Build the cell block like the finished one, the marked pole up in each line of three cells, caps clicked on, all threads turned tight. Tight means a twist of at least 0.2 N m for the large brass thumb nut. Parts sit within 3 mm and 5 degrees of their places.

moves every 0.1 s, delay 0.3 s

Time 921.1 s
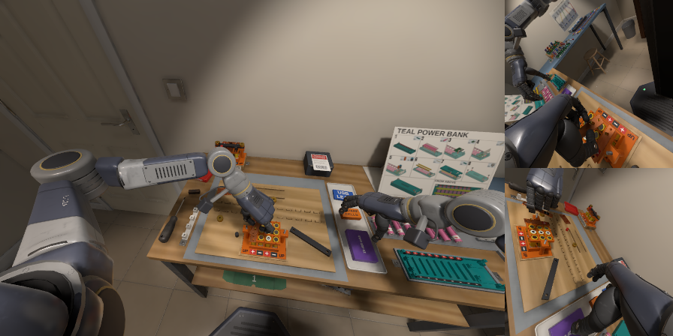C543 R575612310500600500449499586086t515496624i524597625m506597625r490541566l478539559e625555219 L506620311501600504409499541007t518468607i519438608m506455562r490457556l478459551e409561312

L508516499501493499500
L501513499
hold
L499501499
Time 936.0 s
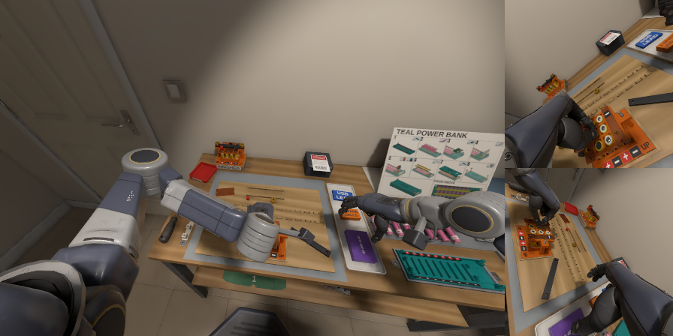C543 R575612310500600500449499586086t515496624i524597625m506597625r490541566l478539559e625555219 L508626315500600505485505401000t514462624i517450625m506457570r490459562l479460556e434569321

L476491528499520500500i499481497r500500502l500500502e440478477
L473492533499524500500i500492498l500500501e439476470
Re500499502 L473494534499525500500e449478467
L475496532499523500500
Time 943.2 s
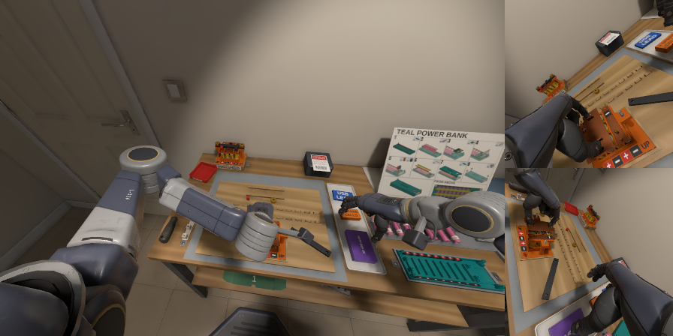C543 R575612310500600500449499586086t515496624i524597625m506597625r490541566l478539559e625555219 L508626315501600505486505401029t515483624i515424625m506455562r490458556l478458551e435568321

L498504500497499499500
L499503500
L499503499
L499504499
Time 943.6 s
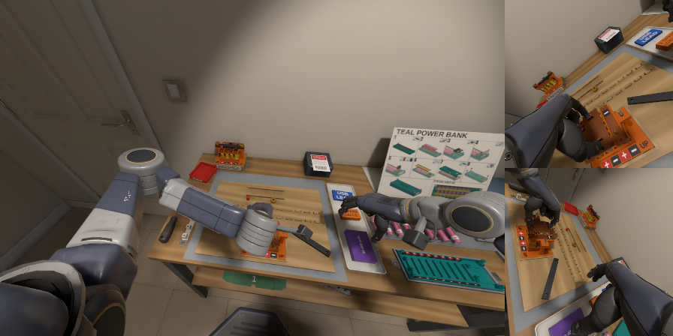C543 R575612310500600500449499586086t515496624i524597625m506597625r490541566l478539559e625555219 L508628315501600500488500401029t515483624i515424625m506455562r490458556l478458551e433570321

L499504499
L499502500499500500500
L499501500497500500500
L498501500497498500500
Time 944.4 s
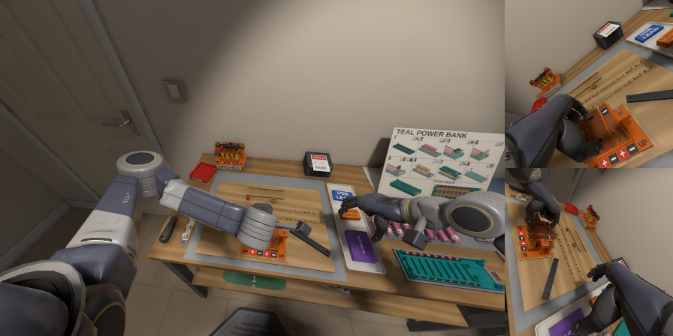C543 R575612310500600501449499586086t515496624i524597625m506597625r490541566l478539559e625555219 L508630316501600496490496401029t515483624i515424625m506455562r490458556l478458551e432571321

L498502499498498500500
hold
L499502499499499500500
hold
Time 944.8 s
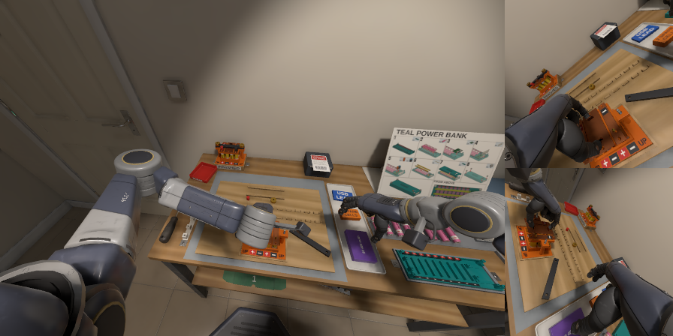C543 R575612310500600501449499586086t515496624i524597625m506597625r490541566l478539559e625555219 L508630316501600495487495401029t515483624i514424625m506455562r490458556l478458551e432570321

hold
R497502502500503500500t500509500i500491500m500491500 Lt500489499i501510499
R496505505499507500500t500512500i500488500m500488500 L499502499499500501500t500501500i500501500
R492510508499513499500t500511500i500488500m500488500 Lt500502500i500498500
R489514512500519499500t500511500i500488500m500488500e503494525 Lt500503500i500497500
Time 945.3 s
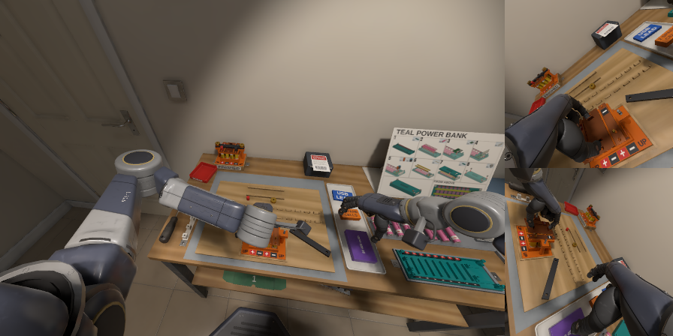C543 R575612310500600501450499587085t515497624i524597625m506597625r490541566l478539559e625555220 L508630316501600495487495401029t515483624i514424625m506455562r490458556l478458551e432570321

R485517514500523500500t500511500i500488500m500488500e504517532 Lt500504500i500495500
R484519515500527500500t500510500i500488500m500488500e503534538 Lt500508500i500491500m500501503r500501502l500501502e499501500
R486517512501525500500t500509500i500495500m500495500 L499498498i501491500m500501506r501503503l500501504
R488514508501521500500t500503500i500496500m500496500 L499491498t500510500i501490500r500501506l500501503
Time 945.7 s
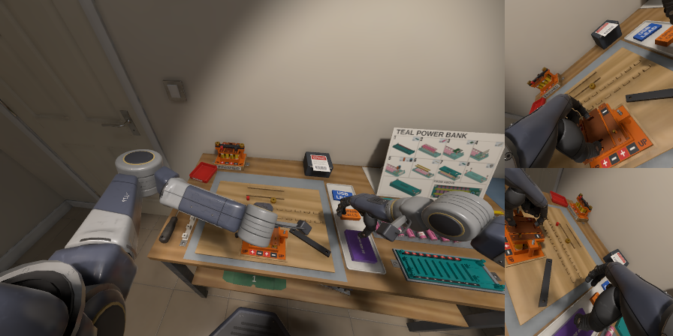C543 R571619316500600499476501597049t515514625i524578626m506578625r490541566l478539559e626555230 L508630316500600495488495401031t515485624i514423625m506455562r490458556l478458551e432570321

R488512504501519500500t500503500 L498479499t500505500m500500506r500501504l501502503
R487513500501519499500i500497500l501500500 L496471500500501500500t500499500i500501500m500500506l501501503e493484501
R484516493500523499500t500508498i499495499m500496499r500500499l501500499 L486475506501504499500m500501505r500500502l501501504
R480519486500527500500t500502500i500501500m500500501r500500501l501500500e482532541 L474483513501507500500r500500502l500500503
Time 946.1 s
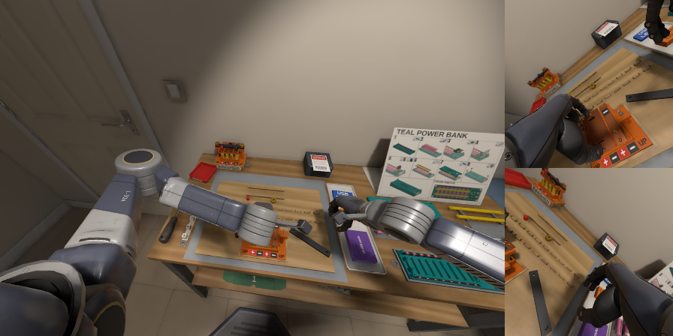C544 R565625319499600500506500600036t515521625i524571626m506571625r490541566l478539559e625568244 L508627315500600494488494401043t515493624i515413625m506456568r490460561l478460555e432569320

R479518482500527500500i500502500m500501500e480528540 L462489518501511500500m500500501r500500502
R482516480500523499500r500500501l500500501e478523535 L454494521501514500500r500500502
R487512483500516499500e483518523 L452495518501514499500r500500502
R493507488500510500500e488513512 L456496513501513499500
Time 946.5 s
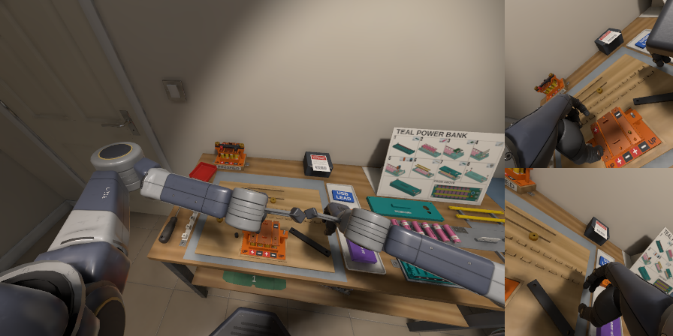C544 R558633316499600500541500591029t515525624i523569625m506569625r490540566l479539559e618581261 L500617320500600495479495402040t515491624i515415625m506457574r490460564l478461559e414562315

R497503493 L465496509501511500500
L473497506501509500500l501500500
L472497504501509500500
L465497502501510500500e473495456
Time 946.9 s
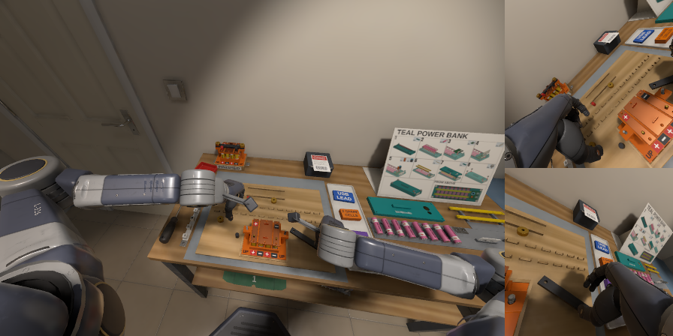C544 R554638310500600501560500580032t515524625i524570625m506570625r490540566l479539560e614587267 L481616327500600497460497408040t515491624i515415625m506456574r490460566l478461559e390560296

Re500498501 L456496499501512500500e473493443
Re501499501 L449495496502514500500e476496436
L452495494502514499500
L460496493501512500500
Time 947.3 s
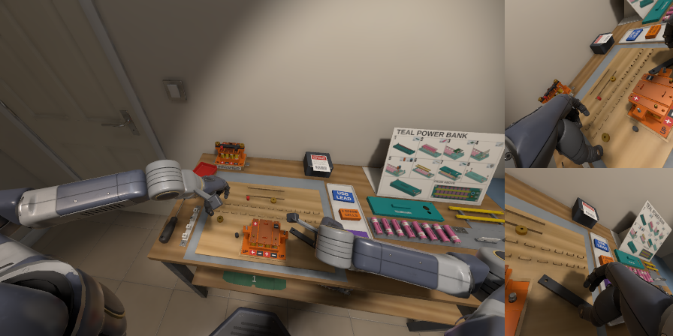C544 R554638310500600500560500580032t515524625i524570625m506570625r490540566l479539560e613587267 L466615329499600498446498416040t515491624i515415625m506456574r490460566l479461559e377559275

L473498495500509500500
R501500500500501500500 L484499497500506500500
L493499498
L498499498
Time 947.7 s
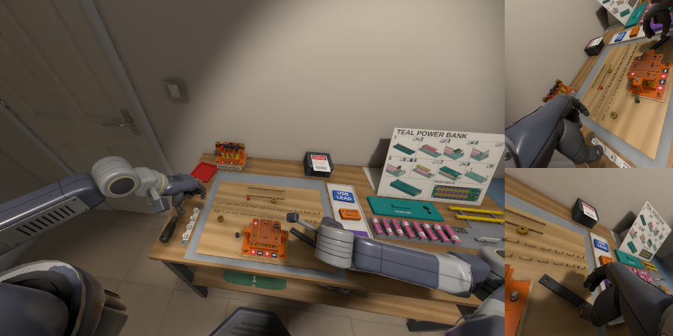C543 R554638310500600500560500580032t515524625i524570625m506570625r490540566l479539560e613587268 L447613328500600500432500427040t515491624i515415625m506456574r490460566l479461559e373561254

hold
hold
hold
hold
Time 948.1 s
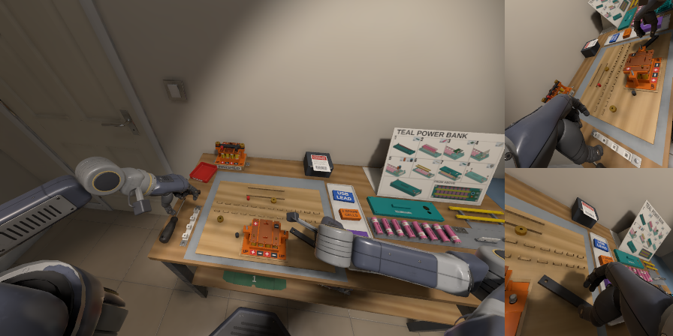C543 R554638310500600500561500579032t515524625i524570625m506570625r490540566l479539560e613587268 L444612327500600500429500430040t515491624i515415625m506456574r490460566l479461559e373562251

L501500499
hold
L501500499
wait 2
R501504499
R501509499
R500514499
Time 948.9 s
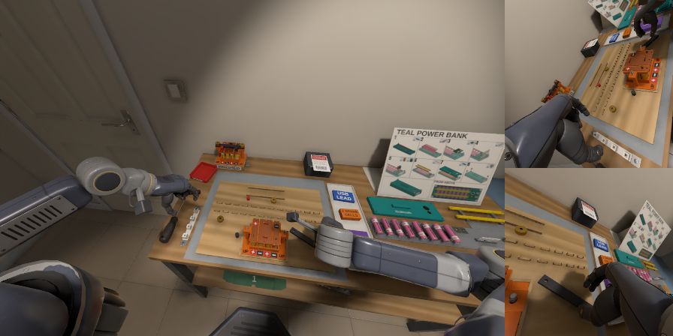C543 R554638310500600500561500579032t515524625i524570625m506570625r490540566l479539560e613587268 L444613327500600500429500430040t515491624i515415625m506456574r490460566l479461559e373562252

R500518499499499500500
R500516499
R500512499500500500500
R500508499
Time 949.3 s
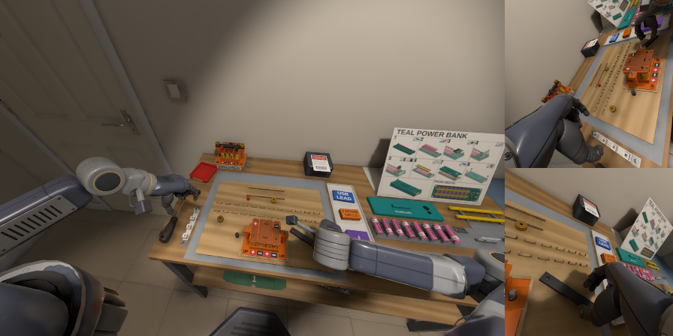C543 R554644310500600500560500580032t515524625i524570625m506570625r490540566l479539560e613589267 L444613327500600500429500430040t515491624i515415625m506456574r490460566l479461559e373562252

R500505499
R500503499
hold
hold
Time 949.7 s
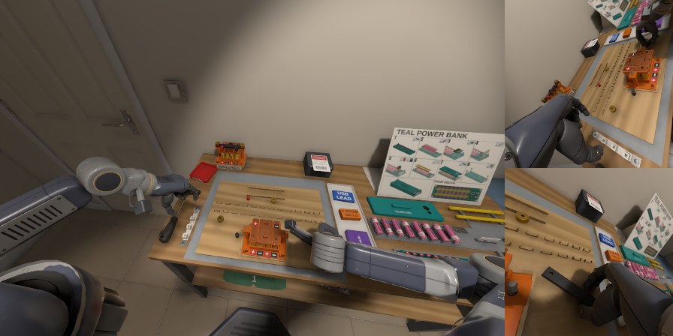C543 R554648310500600499560500580032t515524625i524570625m506570625r490540566l479539560e612591266 L444613327500600500429500430040t515491624i515415625m506456574r490460566l479461559e373562252

Rt500506500i500495500m500495500
R501500499
Ri500495500m500495500
Rt500507499i500495500m500495500
Ri500495500m500495500
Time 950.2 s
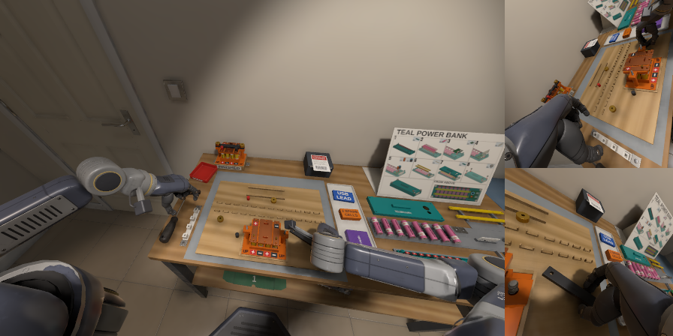C543 R554648310500600499560501580026t515525625i524567625m506567625r490540566l479539560e613591266 L444613327500600500429500430040t515491624i515415625m506456574r490460566l479461559e373562252

Rt500506500i500495500m500495500
Rt500501500i500495500m500495500
Rt500502500i500498500m500499500
Rt501513496i499495498m500495497r500500498l500500499
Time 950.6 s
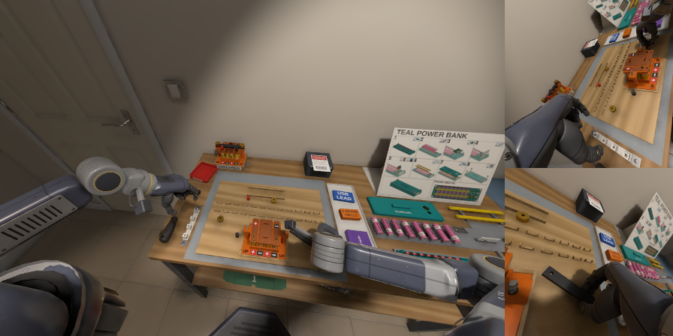C543 R554648310500600499560501580018t515529625i524562626m506562625r490540566l479539560e613591266 L444613327500600500429500429040t515491624i515415625m506456574r490460566l479461559e373562252

R500500499t502525491i498490496m499490495r500500497l500500497
R500497499t504533486i497486494m499486493r500500497l501500497
R501492499i498485494r500500497l501501497
R500483499i498484494m499485493r500500497e501493504
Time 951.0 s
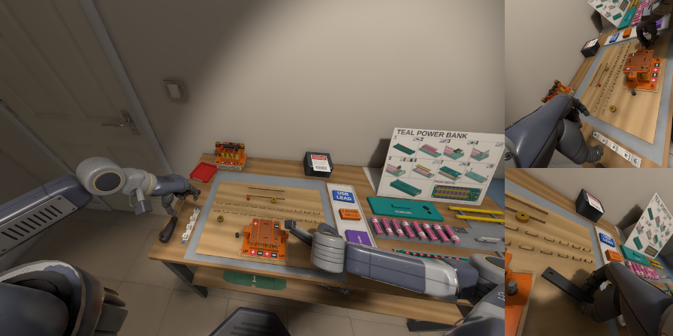C543 R554648310500600499560501580015t515531624i524561625m507561625r490540565l478539559e613591266 L444613327500600500429500430040t515491624i515415625m506456574r490460566l479461559e373562252

R497474501500499500500r500500497l500500498e500491508
R488467507500495500500r500500497l500500498e495491517
R478463514500491500500e488489527 Le500497501
R470464516500488500500r500501497l500501498e483488532
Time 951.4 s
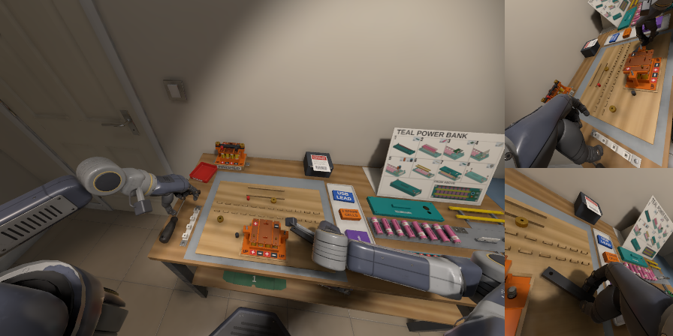C543 R553639311500600499559500581014t515532624i524561625m506561625r490540561l479540555e613588268 L444613327500600500429500430040t515491624i515415625m506456574r490460566l479461559e373562252

R467468514500487500500e480488532
R471476508501489500500e483489526
R476484502501491500500r500501498l500501498e487485521
R477488497500491501500e488479519
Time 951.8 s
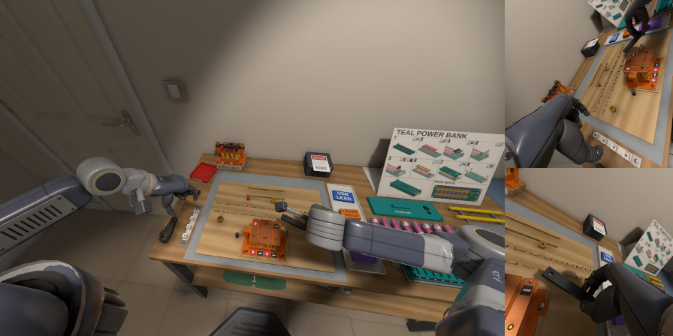C544 R541626317500600499546501589014t515532624i524561625m506561625r490541558l478541553e606583281 L444613327500600500429500430040t515491624i515415625m506456574r490460566l479461559e373561252

R475489496500490501500e486474520
R468491494500488500500e479477523
R462494493500486500500e475488522
R467501493500488501500e478498515
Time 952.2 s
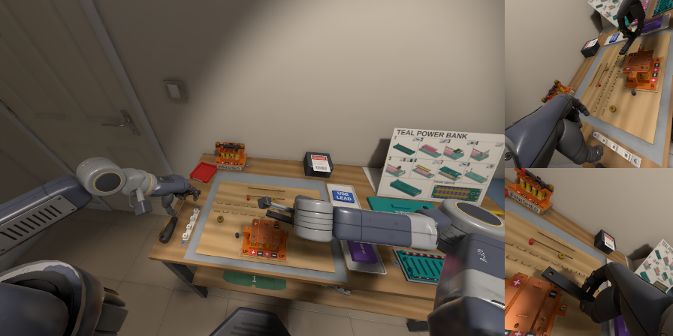C543 R530619317500600500532500595014t515532624i524561625m506561625r490542556l478542551e599574291 L444613327500600500429500430040t515491624i515415625m506456574r490460566l479461559e373561252

R477508494500491501500
R489511496
R498511498
R501507499
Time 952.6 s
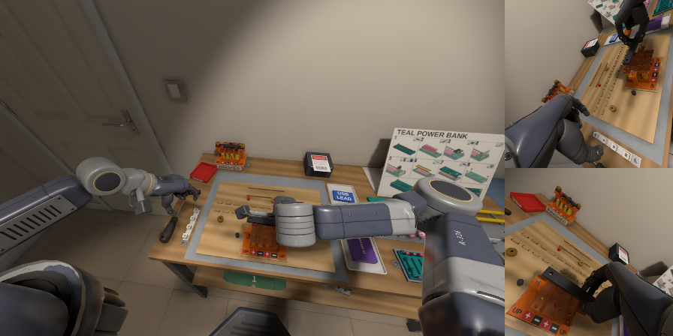C544 R516620314500600500514500599014t515532624i524561625m506561625r490542556l478542551e590572298 L444613327500600500429500430040t515491624i515415625m506456574r490460566l479461559e373561251

R501502499
hold
hold
R501500499500500498500
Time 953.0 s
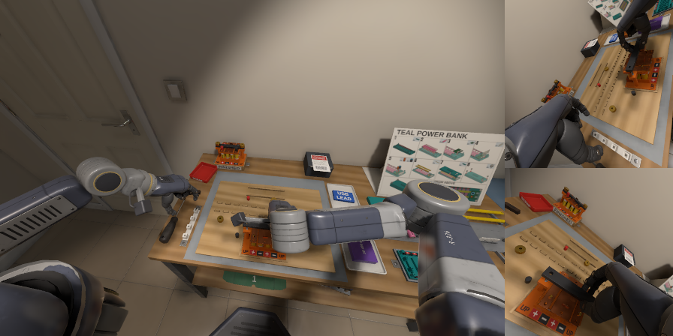C544 R515623314500600500514500599014t515532624i524561625m506561625r490542556l478542551e589574298 L444613327500600500429500430040t515491624i515415625m506456574r490460566l479461559e373561252

R500502499500499496500
R500503499500499496500
R500502499500500497500
R500502499500500498500
R500503498
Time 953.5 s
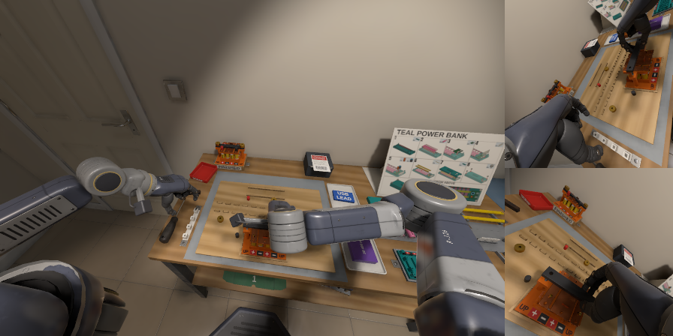C543 R515624314504600499513500599014t515532624i524561625m506561625r490542556l478542551e587573299 L444613327500600500429500429040t515491624i515415625m506456574r490460566l479461559e373561252

R501504498
R501504499
R502503500501501502500
R502502499501500503500
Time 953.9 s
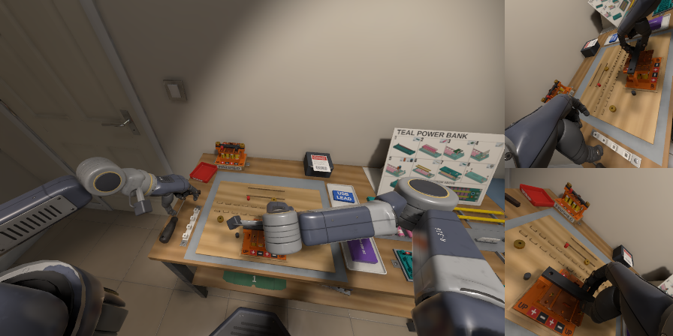C543 R515626314506600499513500599014t515532624i524561625m506561625r490542556l478542551e586574300 L444613327500600500429500430040t515491624i515415625m506456574r490460566l479461559e373561252

R502501498500500503500
R501501499500500503500e506499497
hold
hold
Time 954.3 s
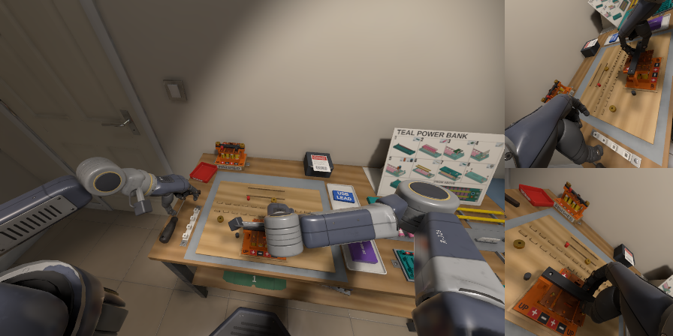C544 R515627314504600500513500599014t515532624i524561625m506561625r490542556l478542551e588575298 L444613327500600500429500430040t515491624i515415625m506456574r490460566l479461559e373561251

hold
R501503498500500501500
R501506498
R501507499500500501500
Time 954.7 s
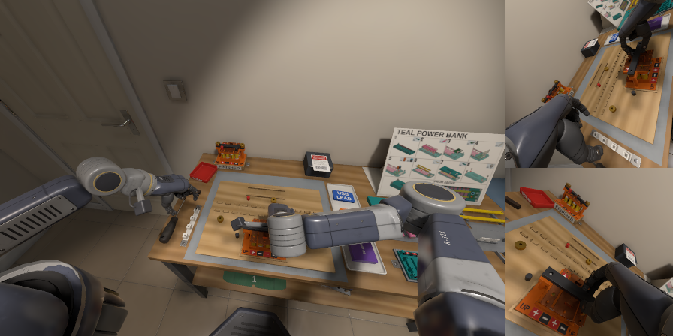C543 R515627314501600500513500599014t515532624i524561625m506561625r490542556l478542551e588575298 L444613327500600500429500430040t515491624i515415625m506456574r490460566l479461559e373561252

R501506499
R501503499501500501500
hold
hold
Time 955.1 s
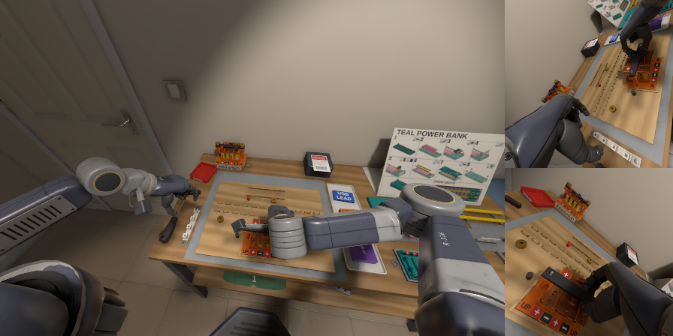C544 R515630314500600500513500599014t515532624i524561625m506561625r490542556l478542551e589576297 L444613327500600500429500430040t515491624i515415625m506456574r490460566l479461559e373561251

Rt503523492i497487496m499488495r500501500
Rt501508498i499496499m500496499
Rt500499500i500501500m500501500r500499500
Rt500498500i501502500m500502500r500499500
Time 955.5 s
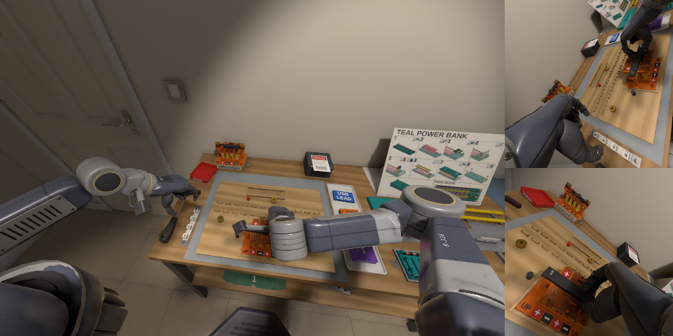C543 R515630314500600500513500599014t515532624i524561626m506561625r490542556l478542551e590577297 L444613327500600500429500430040t515491624i515415625m506456574r490460566l479461559e373561252

Rt500498500i500503500m500503500
R501499499t500497500i500504500m500504500
R501495499t500493500i500509500m500507500r500499502l500498504
R501490499t500495500i500509500r500499506l500499503
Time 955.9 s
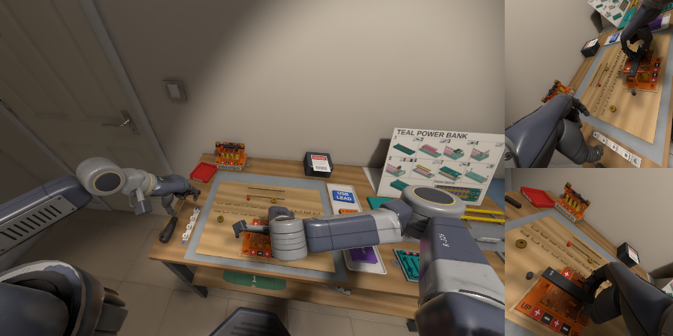C543 R515630314500600500513500599019t515529624i524563626m506563626r490542556l478542551e590577297 L444613327500600500429500430040t515491624i515415625m506456574r490460566l479461559e373561252

R501481499i500505500l501498506
R501475500500499500500i500500499e501488502
R501479503500495500500i500498500r500500502l500500503e506487499
R502486507500490500500i500499500r500500502l500500502e513488494
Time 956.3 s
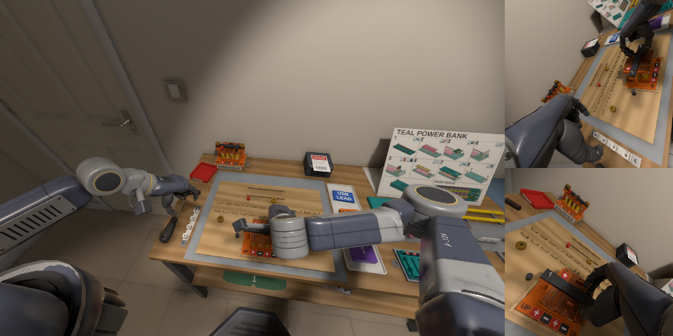C544 R515626314499600501513500599033t515523624i524572626m506570626r491540561l478540555e590575297 L444613327500600500429500430040t515491624i515415625m506456574r490460566l479461559e373561252

R503497513500484500500e522492487
R504506518500479500500r500500502e528497481
R505510522500474500500r500500502l500500501e528497478
R505512525500471500500e526497478
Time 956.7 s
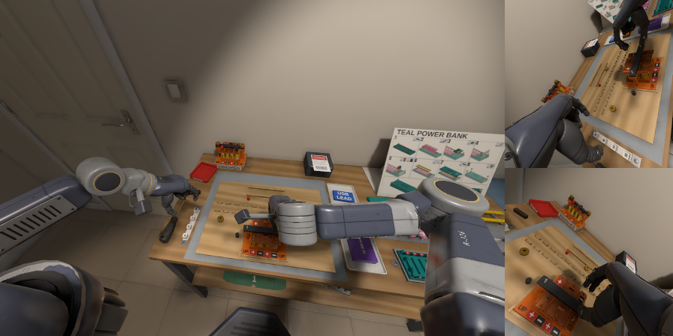C543 R516620318500600500498500600032t515523624i524570625m506570626r491540564l478539558e595570295 L444613327500600500429500430040t515491624i515415625m506456574r490460566l479461559e373561252

R505512525500471500500e520495482
R504511523500472501500e514494487
R504510520500476501500
R504508517501481501500
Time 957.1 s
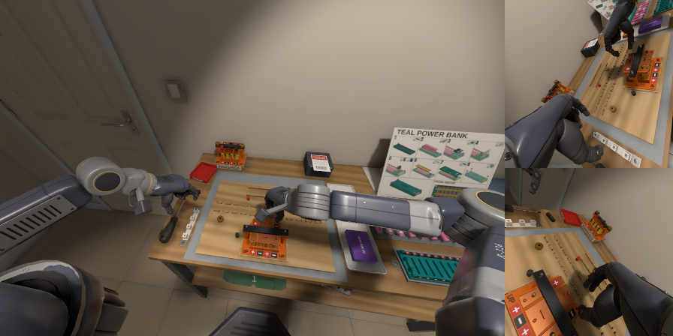C543 R517625329501600499457501590032t515523624i524570625m506570626r491540565l478539559e605568286 L444613327500600500429500430040t515491624i515415625m506456574r490460566l479461559e373561252

R503508516501481501500
R503508517500479500500
R504509520500476500500
R504510523501474500500
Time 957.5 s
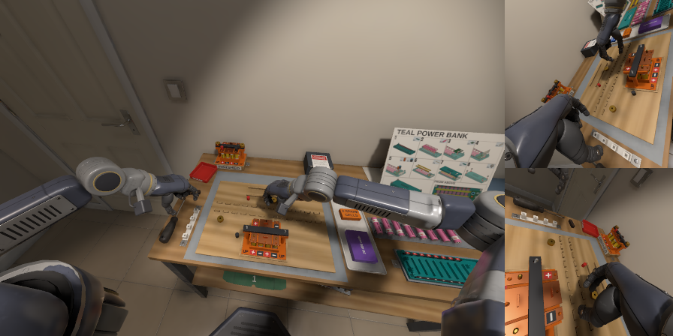C543 R518629337500600500430500571032t515523624i524570625m506570626r491540565l478539559e607567284 L444613327500600500429500429040t515491624i515415625m506456574r490460566l479461559e373561251

R504511524501472500500
R504511523501471500500
R503510520501474500500
R503508517501478500500
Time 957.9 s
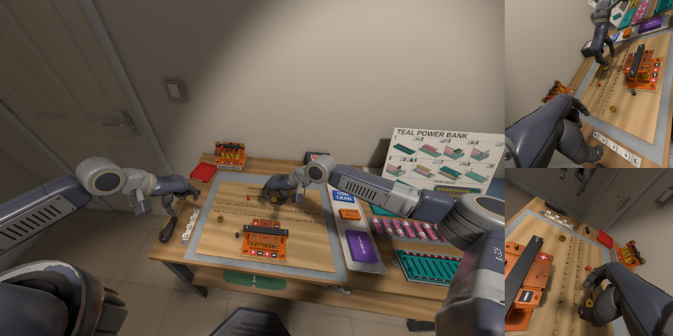C544 R520633348500600500408500539032t515523624i524570625m506570626r491540565l478539559e602574288 L444613327500600500429500430040t515491624i515415625m506456574r490460566l479461559e373561251

R503505511500484500500e480502513
R502503506500491500500
R502501503501496500500
R501500500
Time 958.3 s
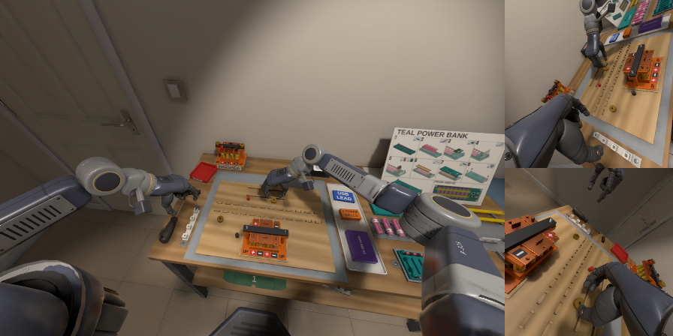C544 R521637355500600499400500507032t515523624i524570625m506570626r491540565l478539559e592579294 L444613327500600500429500430040t515491624i515415625m506456574r490460566l479461559e373561251

hold
hold
R501503499
R501508499
R500515499501499500500
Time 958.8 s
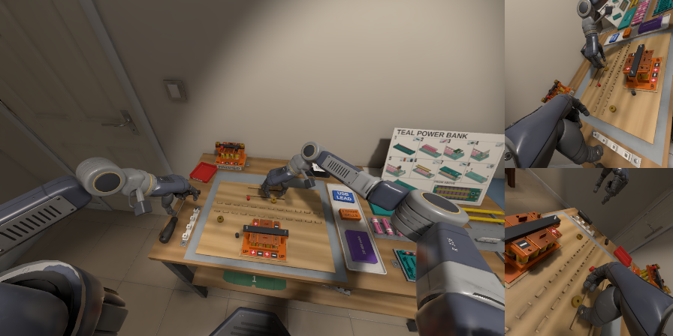C544 R521638356500600500400500503032t515523624i524570625m506570626r491540565l478539559e590579295 L444613327500600500429500430040t515491624i515415625m506456574r490460566l479461559e373561251

R499519499
R500516498
R500511498
R500508499
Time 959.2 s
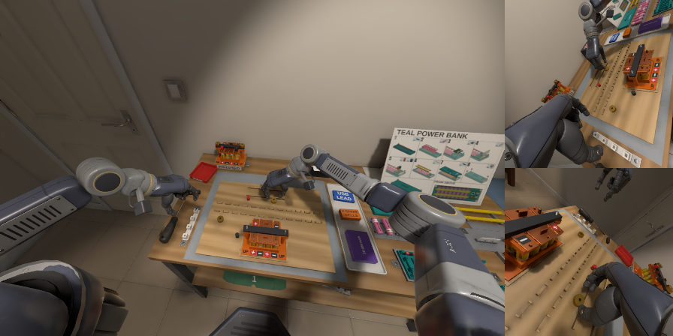C544 R521643356500600501400500502032t515523624i524570625m506570626r491540565l478539559e589583295 L444613327500600500429500430040t515491624i515415625m506456574r490460566l479461559e373561251

R501505499
R501502499
R501501499
hold
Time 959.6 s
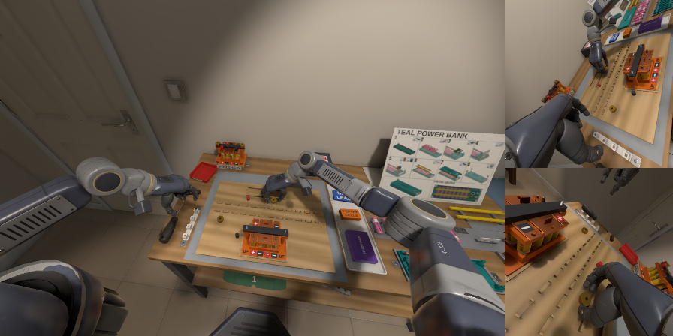C544 R521648356500600501400500502032t515523624i524570625m506570626r491540565l478539559e588585295 L444613327500600500429500430040t515491624i515415625m506456574r490460566l479461559e373561251

hold
Rt500505500i500495500m500494500
R501500499499500500500
Rt500506500i500494500m500494500
R500500499500500500500t500506500i500496500
Rt501514496i499494498m500494497r500500499l501500499
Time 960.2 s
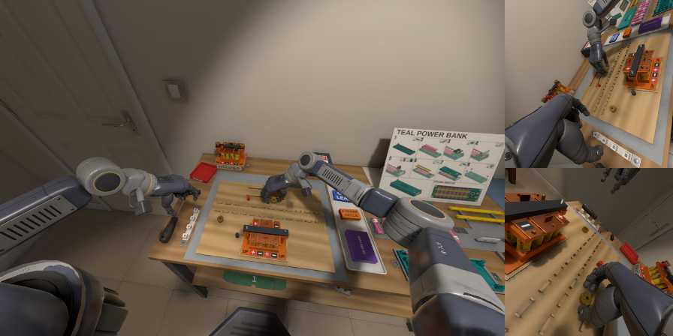C543 R521648357500600501400500502029t515524625i524568626m506567626r491540565l478539559e588585295 L444613327500600500429500430040t515491624i515415625m506456574r490460566l479461559e373561252

Rt502526491i498488496m499488495r500500497l501500497
Rt501517495i499493498m499491497
Rt501511497i499495499m500492498r499500497l501500497
Rt500508498i499496499m500494498r499500497
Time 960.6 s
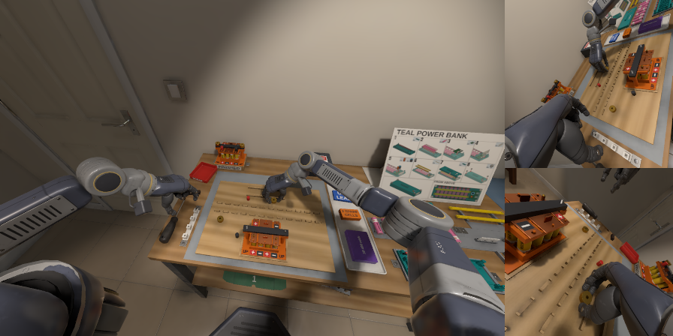C544 R521648356500600500400500502018t515530624i524562625m506563625r491540565l479539559e588585295 L444613327500600500429500429040t515491624i515415625m506456574r490460566l479461559e373561251

Rt500506498i500498499m500496498l500500498
R501496499t500503499i500499500m500498499r500501497l500500498e501495501
R501491499m500497499r500501498l500501498
R501482498501499500500t500507499i499498500m500496499r500501499
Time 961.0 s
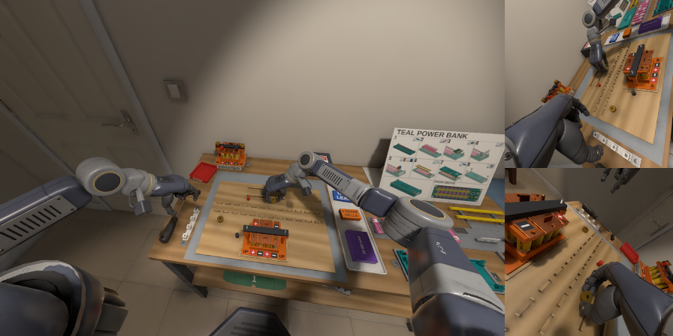C544 R521648356500600500400500502018t515529624i523562625m506562625r490540561l479539555e588585295 L444613327500600500429500430040t515491624i515415625m506456574r490460566l479461559e373561251

R500476497500498500500m500495498r500501499l500501499
R501477493500492500500t500508498i500497499l500501499
R501481487500484500500t500507498r500501499
R502486482500476500500t500506499i500498499m500496499e495491505
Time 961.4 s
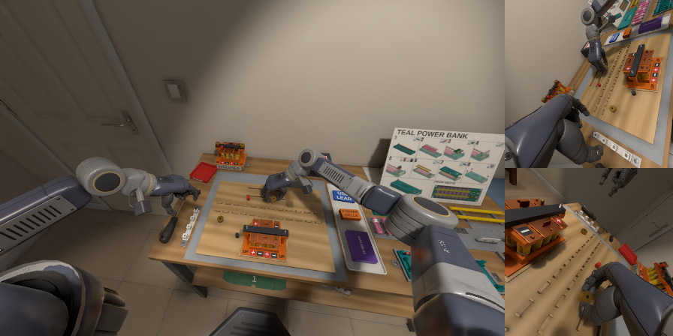C544 R521643356500600501400500501018t515529624i523562625m506563625r490541559l479540553e589581295 L444613327500600500429500430040t515491624i515415625m506456574r490460566l479461559e373561251

R502489479500472500500e491492508
R503489477500470500500e490493508
R503489476499469500500e489492508
R503489476499468500500t500505499r500500501l500500501e488492508
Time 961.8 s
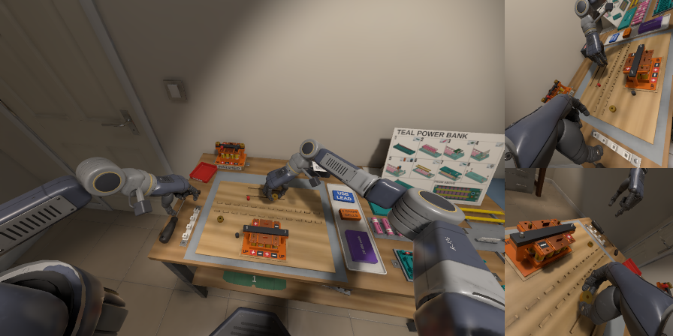C544 R522635350500600501404500473018t515529624i524562625m506563625r490542558l478541552e588577297 L444613327500600500429500430040t515491624i515415625m506456574r490460566l479461559e373561251

R502490476500468500500t500504499i500499500m500497499e488492508
R502490476500469499500t499503499r500499502l501499502e489491507
R503489475499469499500r500499502e489493506
R503489476499469500500r500499502l501499502e491491505
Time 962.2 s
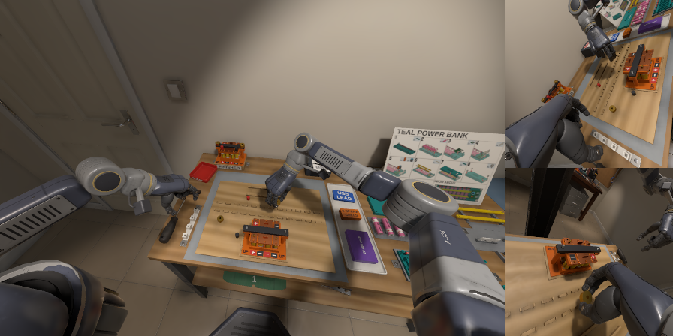C544 R522630340499600501428500431018t515529625i524562625m506563626r490542558l478541553e584574300 L444612327500600500429500430040t515491624i515415625m506456574r490460566l479461559e373561251

R502490476500469500500t500503499i499500500r500500502e491489506
R503490476500469500500t500504499e491480507
R503489477500468500500i500499500e490469507
R503489476500468500500t501506499m500496498r500500499e490463505 Le500498502
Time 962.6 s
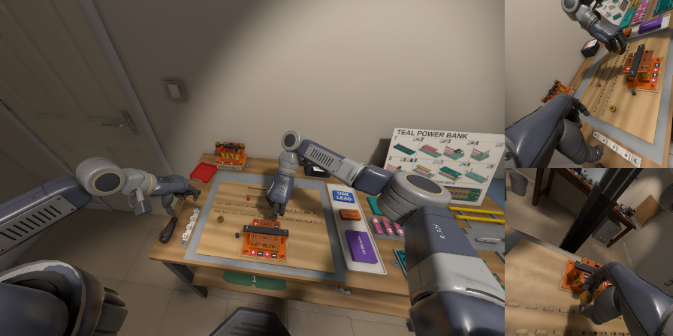C544 R523626330500600500468500405019t514528624i524562625m506563626r490541561l479540555e581570303 L444613327500600500429500430040t515491624i515415625m506456574r490460566l479461559e373561251

R503489476500470499500t501507499i500498499r500500498l500501499e489462503
R503490478499473499500l500501498e489473502
R502492481499476500500t500506499
R502499486500482500500
